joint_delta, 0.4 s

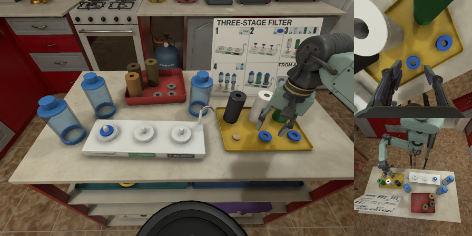R joints 85 104 -77 111 -72 97 -131, 618 -204 67, 0 0 -100, -35 -94 0, 54. Torso joints 604. Base. Head 13 48. Camera 233 17 472, 65 15 -74, 22 -98 0

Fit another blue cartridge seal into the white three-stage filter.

R501487483512482487504500 E499500
